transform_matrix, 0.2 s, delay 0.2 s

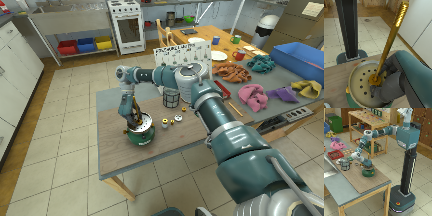R 509 -47 121, -28 -31 -91, -73 68 -1, 12, tips 14 28 124, 15 65 125, 6 45 63, -10 43 56, -22 42 51. Base. Head -20 48. Camera 129 -29 620, 63 -23 -74, -34 -94 0
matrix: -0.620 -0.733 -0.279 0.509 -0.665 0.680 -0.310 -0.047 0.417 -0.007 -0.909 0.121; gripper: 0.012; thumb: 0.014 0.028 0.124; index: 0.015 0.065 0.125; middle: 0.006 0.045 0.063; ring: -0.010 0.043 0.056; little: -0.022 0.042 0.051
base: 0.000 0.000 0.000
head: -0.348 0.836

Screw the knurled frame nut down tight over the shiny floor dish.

matrix: -0.666 -0.681 -0.304 0.508 -0.618 0.732 -0.287 -0.048 0.418 -0.003 -0.909 0.119; gripper: 0.000; thumb: 0.018 0.039 0.121; index: 0.017 0.056 0.123; middle: 0.006 0.044 0.064; ring: -0.010 0.043 0.055; little: -0.021 0.041 0.051
